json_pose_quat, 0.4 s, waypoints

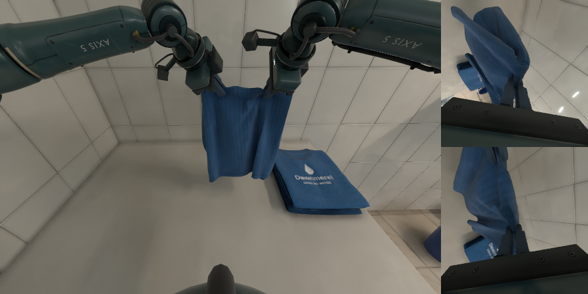R 555 -129 1215, 66 6 -75, 75 -5 66, 7. L 567 0 1217, 56 -45 -70, 76 -6 65, 6. Base. Head 0 36. Camera 117 0 1347, 81 0 -59, 0 -100 0
{"right": {"position": [0.555, -0.129, 1.215], "rotation": [0.222, 0.671, 0.653, 0.274], "gripper": 0.007}, "left": {"position": [0.567, 0.000, 1.217], "rotation": [0.379, 0.723, 0.571, 0.085], "gripper": 0.006}, "base": [0.000, 0.000, 0.000], "head": [0.001, 0.629]}

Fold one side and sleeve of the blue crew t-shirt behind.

{"right": {"position": [0.600, -0.161, 1.219], "rotation": [0.224, 0.619, 0.687, 0.308]}, "left": {"position": [0.595, -0.032, 1.219], "rotation": [0.390, 0.683, 0.603, 0.132], "gripper": 0.005}, "head": [0.003, 0.629]}
